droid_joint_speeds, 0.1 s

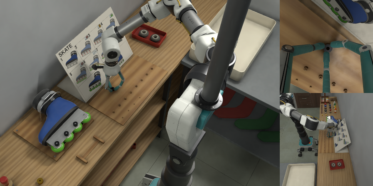R joints 90 42 -124 88 -89 56 -51, 511 -212 22, 0 0 -100, 11 -99 0, 16, tips 0 -11 199, 15 9 199, -13 7 199. Torso joints 445. Base. Camera -178 689 1487, 30 -52 -80, -84 -55 4

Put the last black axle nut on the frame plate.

[0.13, 0.07, 0.04, 0.12, 0.04, 0.12, -0.13, 0.99, 0.000, 0.000, 0.000, -0.008, -0.010, -0.005, 0.014, -0.003, -0.005, 0.000, 0.000, 0.000, 0.00]
